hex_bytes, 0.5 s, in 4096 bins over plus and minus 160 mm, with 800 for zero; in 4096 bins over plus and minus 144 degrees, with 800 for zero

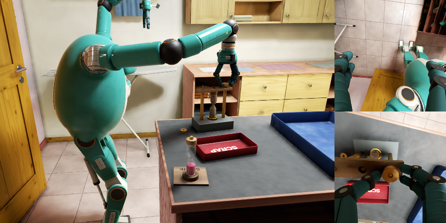R 261 284 1164, 0 100 0, 93 0 37, 32, tips 0 -25 145, 12 24 146, -12 24 146. L -126 58 1737, 0 100 0, 16 0 -99, 126, tips 0 75 145, 12 -74 147, -12 -74 147. Base. Camera 1355, 0 34 94, 100 1 0

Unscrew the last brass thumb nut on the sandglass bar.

8158028037FD801B79BE5800800800800800800800800800800800800800800800000800800800800800800800800800800800800
